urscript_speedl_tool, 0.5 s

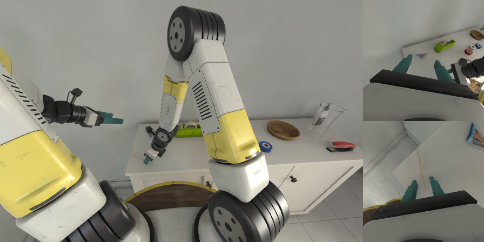R -163 593 498, -42 88 20, 44 0 90, 40. L -308 377 554, 47 57 67, 82 0 -58, 70. Camera 626, 1 57 82, 100 -1 0

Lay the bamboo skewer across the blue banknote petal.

speedl(in_tool([0.000, -0.002, 0.029, 0.00, 0.00, 0.00]), a=5) # right
rq_move(195) # right
speedl(in_tool([0.000, 0.002, -0.001, 0.00, 0.00, 0.00]), a=5) # left
rq_move(93) # left
